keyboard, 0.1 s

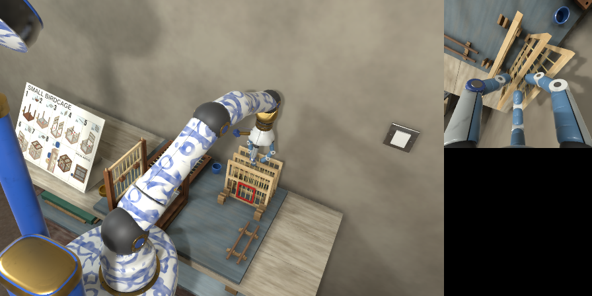R 212 899 1022, -1 100 -1, 46 1 89, 29, tips 0 -23 147, 20 11 146, -20 11 146. Base. Camera 1107, 6 64 76, 100 -9 0

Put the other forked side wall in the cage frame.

> f3 w1
